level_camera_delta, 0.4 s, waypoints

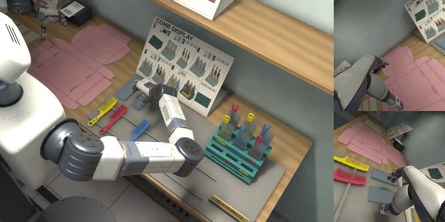R -62 1187 928, -15 97 19, -56 -24 79, 68, tips 15 5 124, 24 89 125, 7 88 125, -10 40 66, -21 39 59. L -425 978 1103, 0 100 0, -61 0 -79, 96, tips 15 12 123, 21 -106 124, 4 -106 125, -13 -107 122, -28 -104 102. Camera 1272, 4 81 58, 100 -4 0

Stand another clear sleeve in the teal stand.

R492538523481466480501t500500500i500501500m500500500r500500499l500500500 L500500500500500500500
